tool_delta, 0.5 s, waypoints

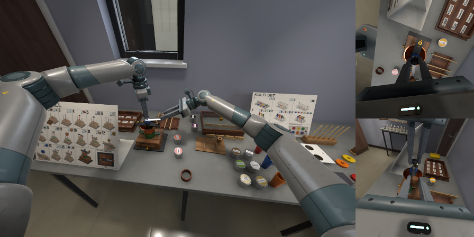R -89 419 558, -89 45 -1, -1 1 100, 27. L -182 400 548, 0 100 0, -35 0 94, 27. Base. Camera 640, 0 62 79, 100 0 0

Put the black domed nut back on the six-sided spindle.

R500500500500500500473 L499502505500500498473 B500500500
